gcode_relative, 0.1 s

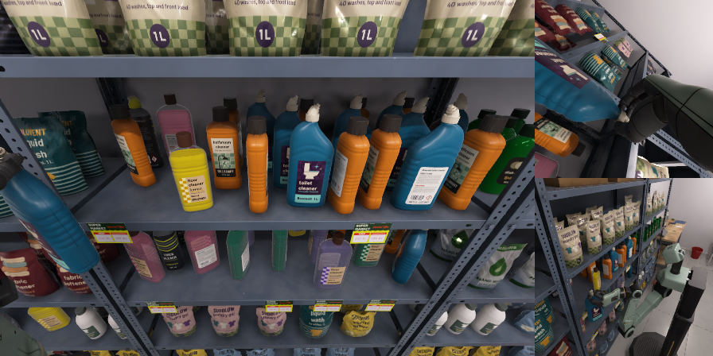R 415 421 1362, 100 9 4, -9 100 0, 20, tips 21 37 147, 31 78 150, 8 74 148, -13 52 68. Base. Head 0 31. Camera 121 1 1512, 85 0 -52, 0 -100 0

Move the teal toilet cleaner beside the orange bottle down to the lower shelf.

G91 G1 X-4.0 Y2.7 Z-9.2 A0.0 B-0.4 C-1.1 S5.6
